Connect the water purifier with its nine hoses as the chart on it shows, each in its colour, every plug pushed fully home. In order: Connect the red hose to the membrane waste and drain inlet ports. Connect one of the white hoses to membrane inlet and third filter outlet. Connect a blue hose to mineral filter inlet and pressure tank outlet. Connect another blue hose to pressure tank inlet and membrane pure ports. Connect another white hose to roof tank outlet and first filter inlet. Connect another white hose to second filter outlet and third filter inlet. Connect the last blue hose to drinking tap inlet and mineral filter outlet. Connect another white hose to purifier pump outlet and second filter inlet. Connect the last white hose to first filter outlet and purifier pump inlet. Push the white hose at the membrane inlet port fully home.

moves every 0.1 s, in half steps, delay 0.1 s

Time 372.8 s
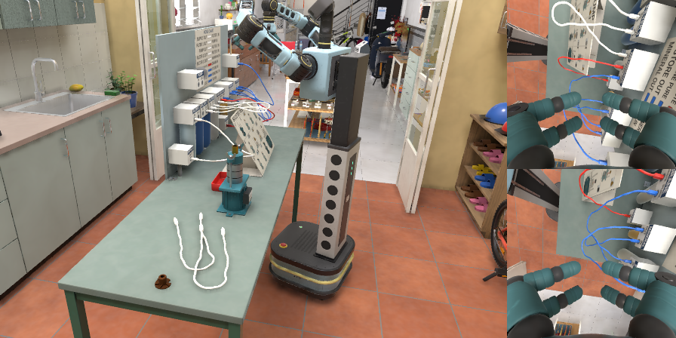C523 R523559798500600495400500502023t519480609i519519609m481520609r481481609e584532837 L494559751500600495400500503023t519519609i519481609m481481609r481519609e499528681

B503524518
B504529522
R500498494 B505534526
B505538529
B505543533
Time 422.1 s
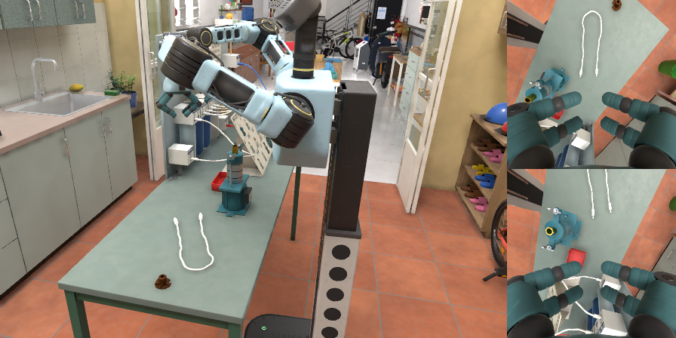C523 R459587583501600495401500488022t519481609i519519609m481519609r481481609e514530638 L447589541502600495406501467022t518519609i519481609m481481609r481520609e467535469

R504534498 L484662501e471570513
L484662501e474570518
L484664501502498502500e478572524
L484662501
L484654501
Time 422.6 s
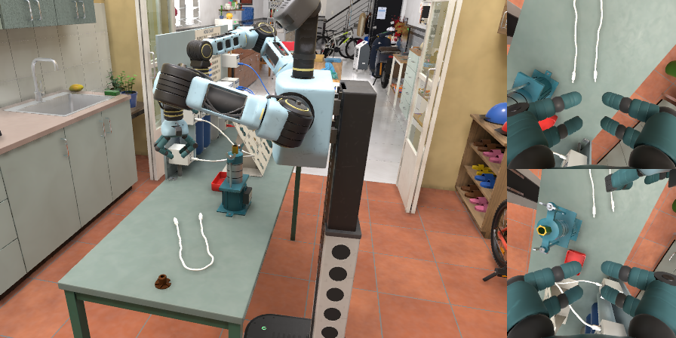C523 R459595583501600495401500487022t519481609i519519609m481519609r481481609e513532639 L443624541503600495406501467022t518519609i519481609m481481609r481520609e461549473

L484644501
L488622501e493570528
L490596501e498554526
L494564499
L496538500
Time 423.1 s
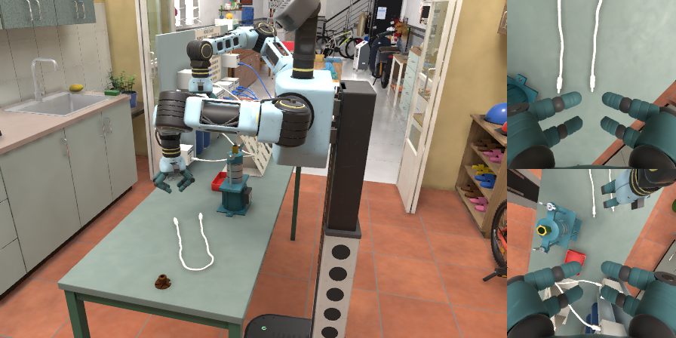C523 R459595583501600495401500487022t519481609i519519609m481519609r481481609e513532639 L440653542503600495406501466022t518519609i519481609m481481609r481520609e458565478

hold
L500506498500500502500
hold
hold
hold
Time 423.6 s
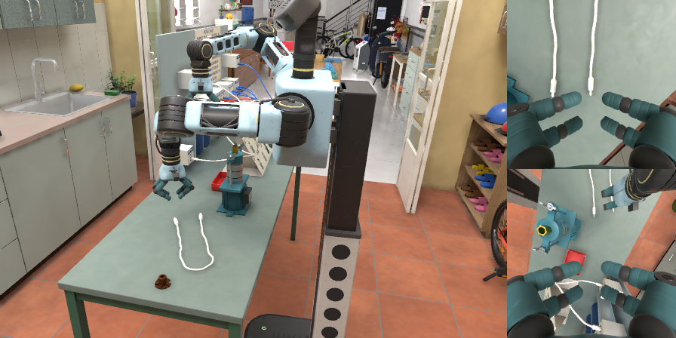C523 R459595583501600495401500487022t519481609i519519609m481519609r481481609e513532639 L439658542502600495406500466022t518519609i519481609m481481609r481520609e458568480

L505512494
L507530487502500502500
L510558475504500502500
L513578467506500503500
L513590465506502503500e501546488
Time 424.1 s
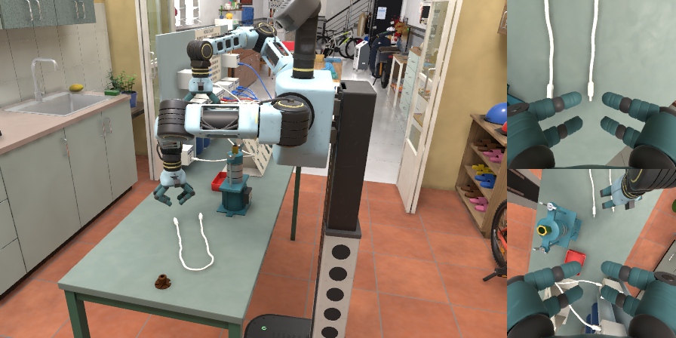C523 R459595583501600495401500487022t519481609i519519609m481519609r481481609e513532639 L440665540501600496406500466022t518519609i519481609m481481609r481520609e458570479

L513592469506502503500e505544492
L510584479
L505570488
L504552496e510548503
L502532498t500495500i500505500m500505500r500495500e508540497
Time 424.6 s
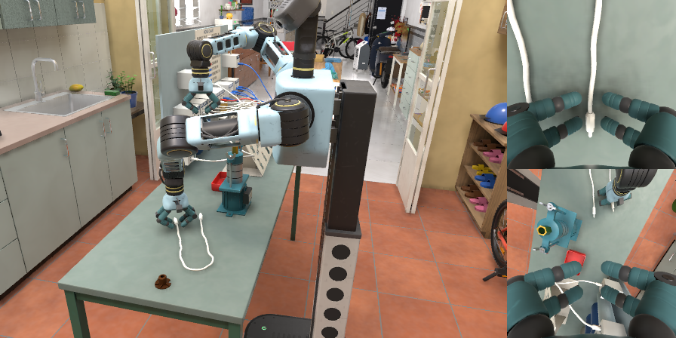C523 R459595583501600495401500487022t519481609i519519609m481519609r481481609e513532639 L442683535500600499406500467022t518519609i519481609m481481609r481520609e459580478

L502516498e504526496
R500500498 Lt500495500i500505500e502516502
L500512496t500496501i500504501m500504501r500496501
Lt500496501i500504501m500504501r500496501
Lt500496501i500504501m500501501r500496501
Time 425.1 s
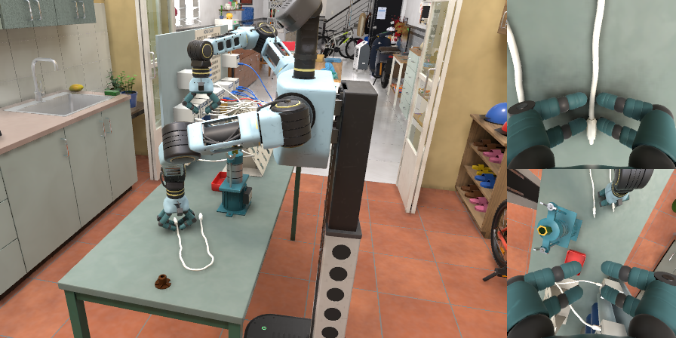C523 R459595583501600495401500487022t519481609i519519609m481519609r481481609e513532639 L442685535499600499406499467008t518512608i519488608m481487608r481514608e460584477

Lt500496501i500504501m500498501r500502501
Lt500496501i500504501
Lt500496501i500504501
Lt500499499i500503498m500503499r500496499
Lt500494495i500511492m500512493r500487493
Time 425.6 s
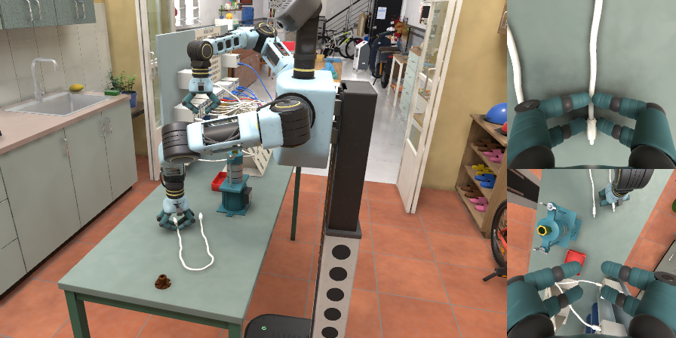C523 R459595583501600495401500487022t519481609i519519609m481519609r481481609e513532639 L442684535499600499406499467000t518508608i519491608m481487608r481514608e460584477

Lt500489490i500517484m500518485r500481485
Lt500488490i500518483m500519484r500481484
hold
L504508498i500517484m500518485
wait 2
L504498498
R500500498 L502486496
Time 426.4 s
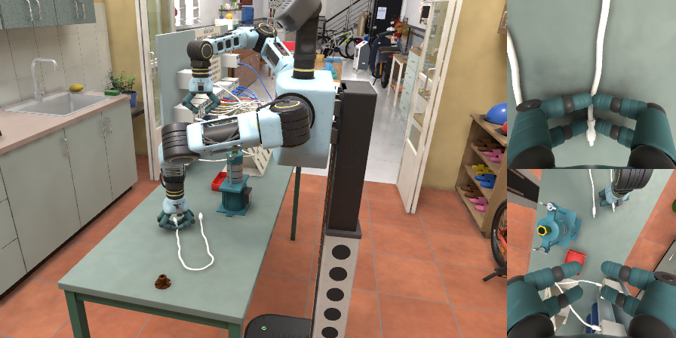C523 R459595583501600495401500487022t519481609i519519609m481519609r481481609e513532639 L442685535499600499406499467000t518508606i519493606m481489606r481511606e460584477

R501506492 L497466494
R501514484 L487448491
R499532466e474494479 L470438481
R495554449e459494468 L448438471
R490580431 L424444459
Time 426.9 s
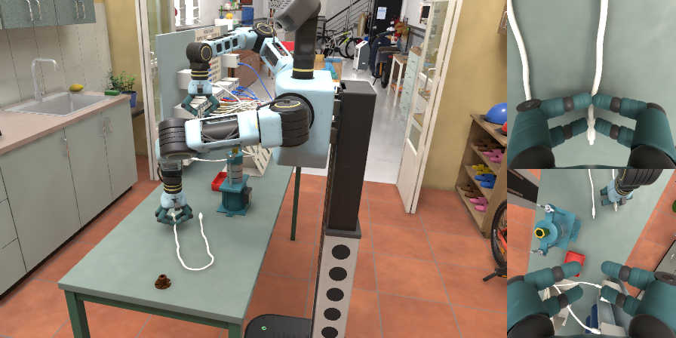C523 R458598580501600495401500487022t519481609i519519609m481519609r481481609e509532636 L438677533499600499406499467000t518507607i519493607m481489607r481510607e459578473

R490602419 L406454451
R490620415 L406464451
R493634419e418534430 L416470454
R499644430e422544428 L437478464
R504650440e426556429 L456484476
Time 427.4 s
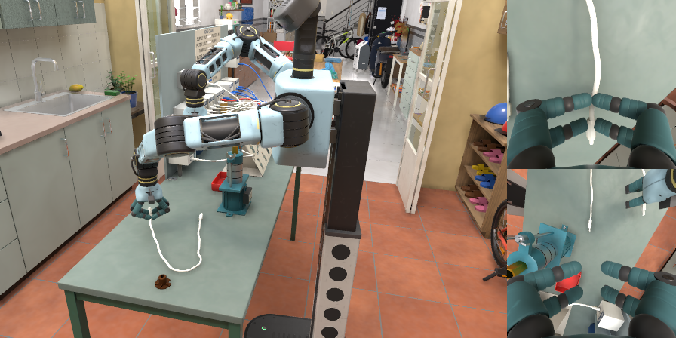C523 R456619565502600496401501487022t519481609i519519609m481519609r481481609e496535626 L421669525500600499406500467000t518507607i519493607m481489607r481510607e459577469

R505646450e435578446 L477492486
R506638458498498504500e444592459
R505620468e458598476 L500498498
R504596474e471588485
R504564482e483560488
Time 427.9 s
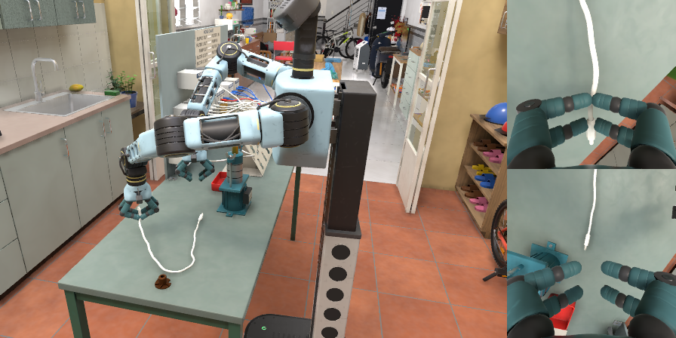C523 R456649554502600496401501486022t519481609i519519609m481519609r481481609e482551614 L415667522500600499406500467000t518507607i519493607m481489607r481510607e459577469

R503538490e491534491
R503518494e495514491
R502508498
R502502500
hold
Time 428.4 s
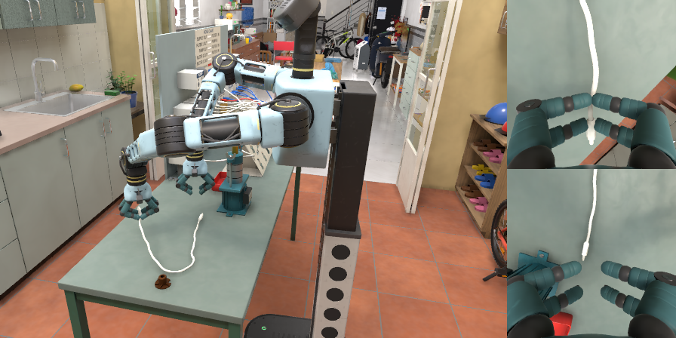C523 R456658552501600495401500486022t519481609i519519609m481519609r481481609e480558612 L415667521500600499406499467000t518507607i519493607m481489607r481510607e459577469

hold
R505512492500506500500
R507530485502512500500
R513556469504522500500e485558468
R516578459506530501500
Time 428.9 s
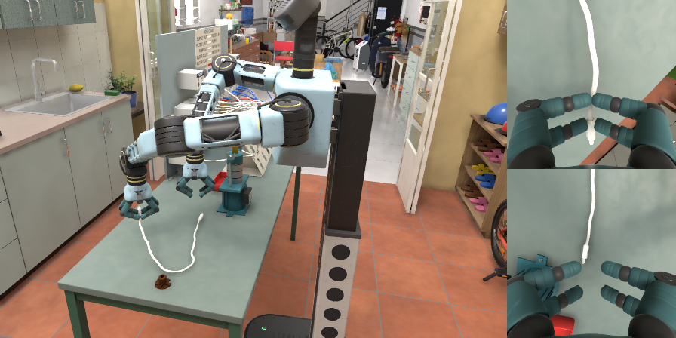C523 R457662550500600496400500490022t519481609i519519609m481519609r481481609e479560610 L415667522500600499406499467000t518507607i519493607m481489607r481510607e459577469

R516590457504532500500
R515592463504528500500e494590455
R512584475502520502500e501580470
R509572489e504568478
R504552496500504502500e507550491
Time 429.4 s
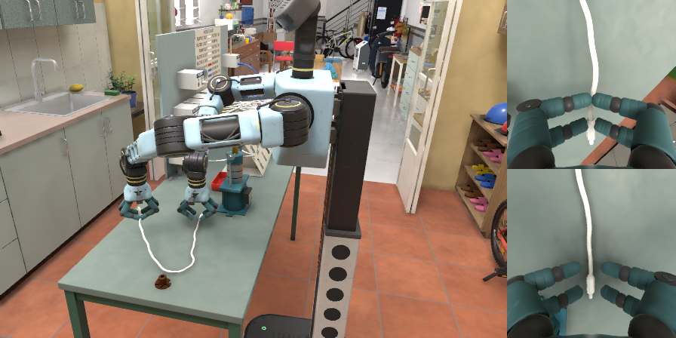C523 R459680543501600499400501510022t519481609i519519609m481519609r481481609e477576601 L415667521500600499406499467000t518507607i519493607m481489607r481510607e459577469

R502534500e506536497
R502518500
Rt500505501i500496501m500496501r500504501
Rt500504501i500496501r500504501
Rt500504501i500496501m500496501r500504501
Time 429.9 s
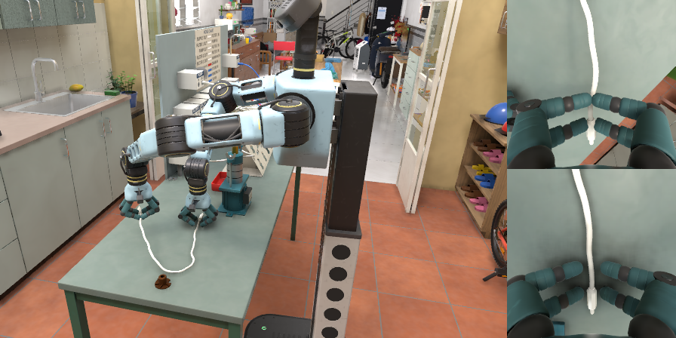C523 R459684543500600499401500511014t519485608i519516608m481516608r481485608e478582600 L416667521500600499406499467000t518507607i519493607m481489607r481510607e459577469

Rt500504501i500496501m500496501r500504501
Rt500504501i500496501
Rt500504501i500496501m500502501r500498501
Rt500504501i500496501
Rt500504502i500496502m500502502r500498502
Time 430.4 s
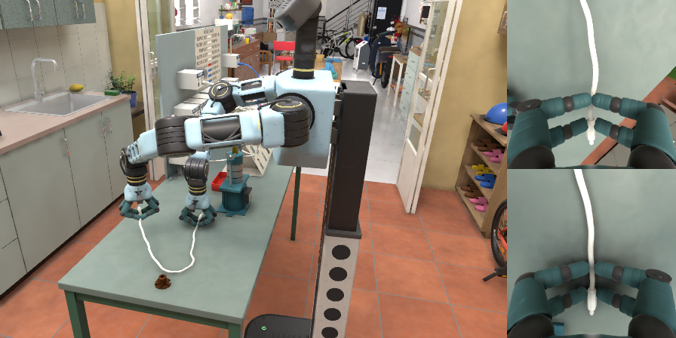C523 R459685542500600499401500511003t519491608i519510608m481513607r481487607e478582600 L415667521500600499406499467000t518507607i519493607m481489607r481510607e459577469

Ri500496501
Rt499501499i500497498m500497499r500503499
Rt499506495i500488491m500487492r500513492
Rt499511490i500482483m500481484r500519484
Rt499512490i500481482m500481484r500519484
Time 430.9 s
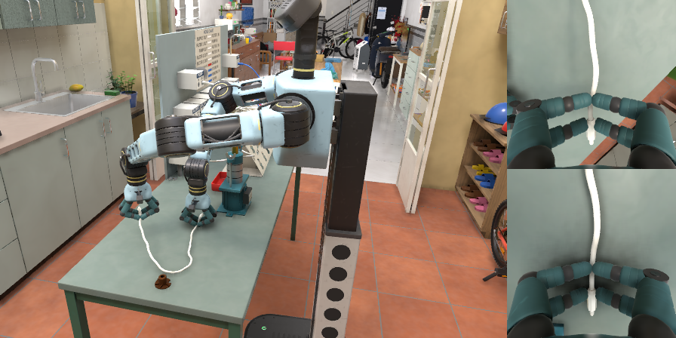C523 R459685542500600499401500511000t519493607i519508607m481511606r481489606e478583601 L415667521500600499406500467000t518507607i519493607m481489607r481510607e459577469

Ri500482483m500483485r500518485
R504508502i500482484m500483486
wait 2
R504496502
R504480502 L502494502
R504452502t500511491 L502482502
R504426502 L502466500e498480496
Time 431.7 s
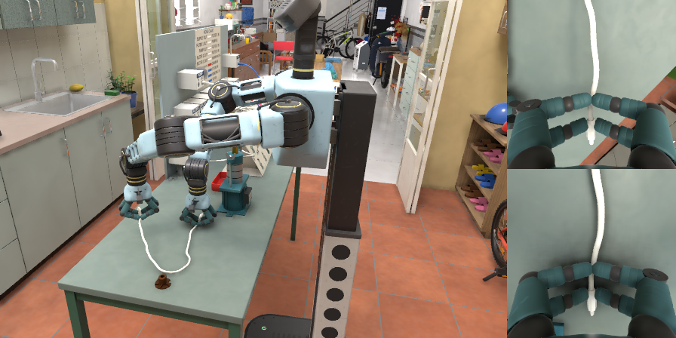C523 R459684543500600499401500511000t519494606i519508607m481511606r481489606e478582601 L415667521500600499406500467000t518507606i519493607m481489607r481510607e459577469

R504406500 L504450500e496470496
R502396500m500482485 L504442500e499468490
R502398500 L504448500e499470494
R502404500 L502460498e501480492
R502424500i500482483 L500476500
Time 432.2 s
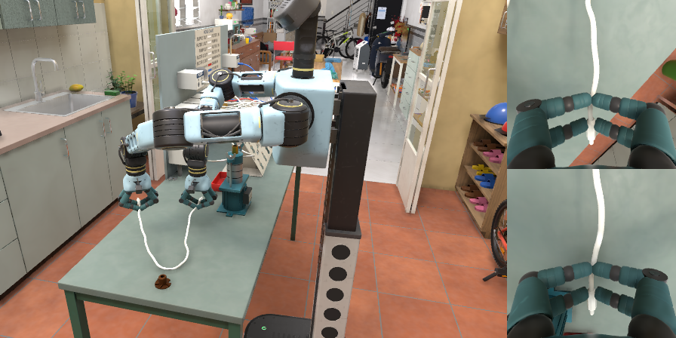C523 R459666543499600499401500511000t519494606i519508607m481511607r481489607e477570606 L415657522499600499406499467000t518507606i519493607m481489607r481510607e458571466

R502444500m500482484r500518484 L502488500
R502468500
hold
hold
hold
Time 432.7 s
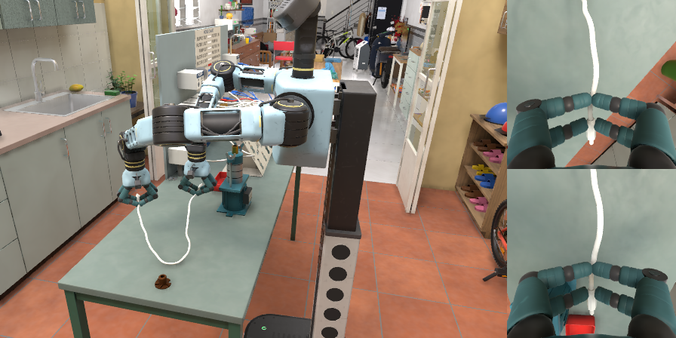C523 R459654543500600499401500511000t519494606i519508607m481511607r481489607e478564609 L415654522500600499406499467000t518507606i519493607m481489607r481510607e458569466

hold
hold
hold
hold
Re499486492
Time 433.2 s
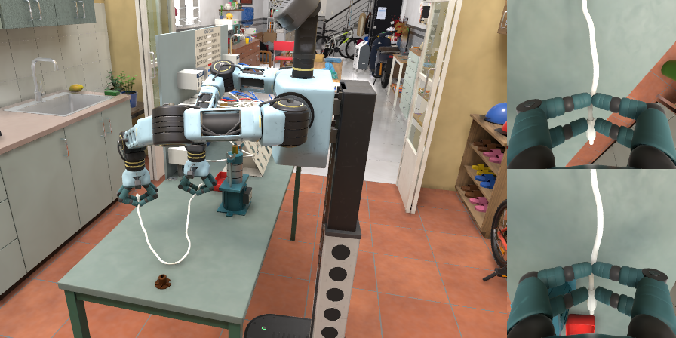C523 R459654543500600499401500511000t519494606i519508607m481511607r481489607e478564609 L415654522500600499406499467000t518507606i519493607m481489607r481510607e458569466

Re497454470
Re498426452
Re502418440
Re506424436
Re507446448
